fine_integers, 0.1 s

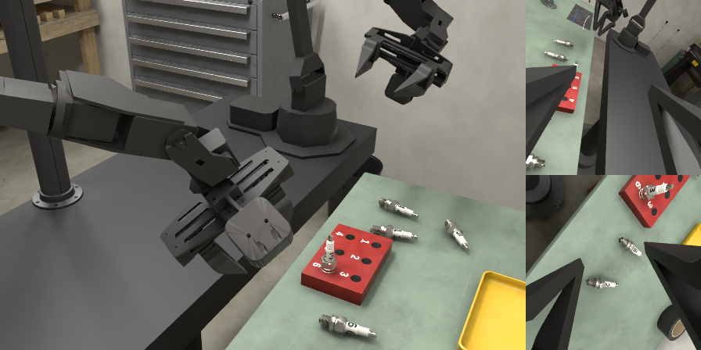R 290 -90 134, 19 44 -88, 41 78 48, 56. L 284 262 230, -14 -96 -25, -97 8 25, 66. Camera 550 -509 514, -46 74 -49, 85 53 0
28964,-9049,13382,6923,28789,7403,5600,28358,26158,22986,14162,-12673,8140,6600

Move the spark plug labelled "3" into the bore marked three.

28919,-7489,12494,5718,28128,6313,5658,28345,26169,22977,14164,-12664,8138,6600
